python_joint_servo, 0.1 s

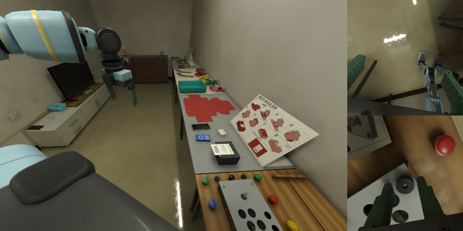R joints 93 46 -117 138 -122 74 -93, 254 -181 79, 0 0 -100, -19 98 0, 33. L joints -6 125 25 100 122 -85 22, 419 425 413, 0 0 -100, 0 -100 0, 110. Torso joints 489. Base. Camera 129 40 648, 72 37 -59, 45 -89 0
right.servo_j([1.632, 0.798, -2.041, 2.401, -2.124, 1.283, -1.616])
right.gripper.move(0.033)
left.servo_j([-0.107, 2.186, 0.436, 1.737, 2.133, -1.485, 0.387])
left.gripper.move(0.110)
torso.move(0.489)
base.move(0.000, 0.000, 0.000)

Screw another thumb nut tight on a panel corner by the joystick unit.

right.servo_j([1.709, 0.807, -2.017, 2.415, -2.027, 1.292, -1.661])
right.gripper.move(0.036)
left.servo_j([-0.108, 2.186, 0.436, 1.736, 2.133, -1.485, 0.387])
